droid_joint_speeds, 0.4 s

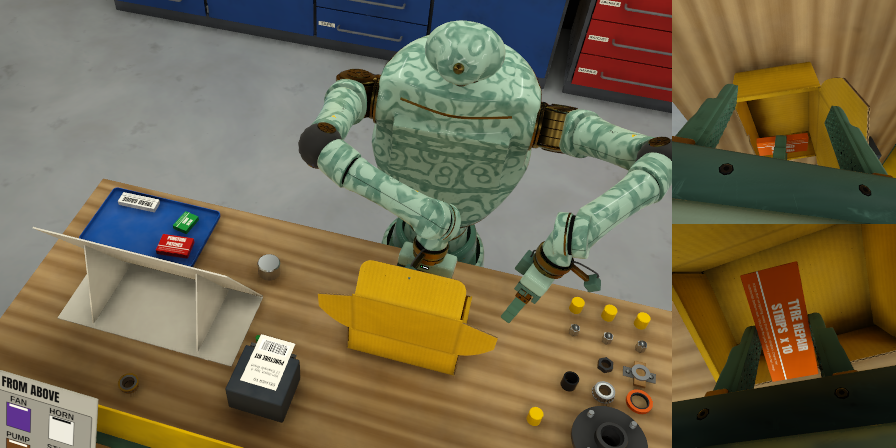R joints 120 6 -103 81 -110 98 -131, 547 8 129, 17 -3 -98, -11 -99 1, 44. L joints 137 38 -119 84 -80 90 -101, 570 199 212, 7 -26 -96, 92 -35 16, 81. Torso joints 251. Base. Camera 1461 48 1359, -65 -16 -75, -25 97 1

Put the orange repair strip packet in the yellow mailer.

[-0.41, -0.15, -0.15, -0.17, -0.16, -0.38, 0.07, 0.65, 0.00, 0.01, 0.00, 0.00, 0.00, 0.00, 0.00, 0.26, 0.000, 0.000, 0.000, 0.000]
